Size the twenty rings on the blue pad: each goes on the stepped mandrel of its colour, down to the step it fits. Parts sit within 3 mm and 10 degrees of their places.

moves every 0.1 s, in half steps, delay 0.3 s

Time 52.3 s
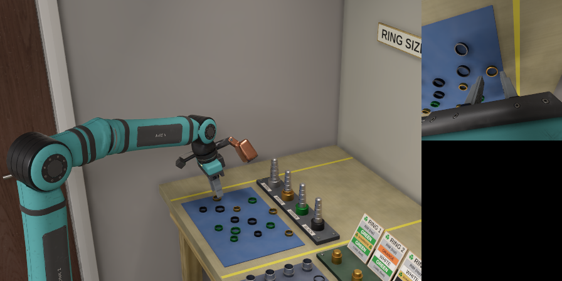C526 R490749668520598507463500593036

R499520498
R499526498
R500522498
R499512498
hold
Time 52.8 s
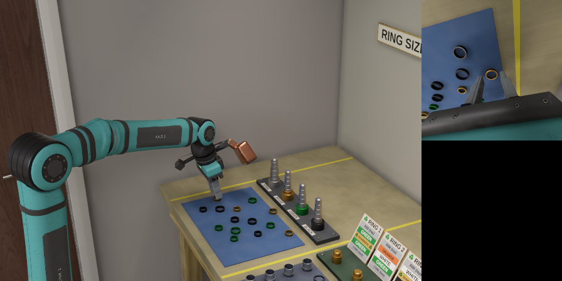C526 R490752669519598507463500593036

R499500498
hold
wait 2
R499498498500500500483
hold
hold
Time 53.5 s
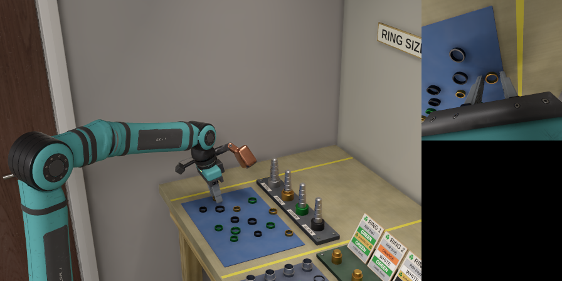C526 R490754669519598508463500593036

hold
R499494498
R500484498500500500490
R504466499
R524440496
R546420491
R573412488
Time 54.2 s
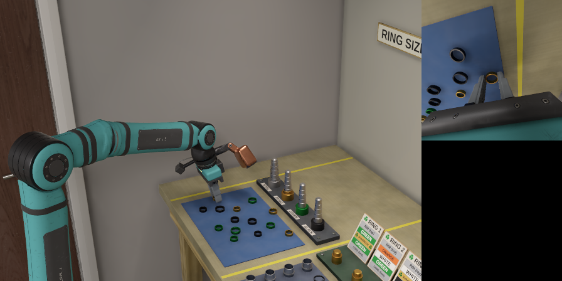C526 R490753668519598507463500593026

R592414487
R607424484
R614432484
R618442483
R620446482
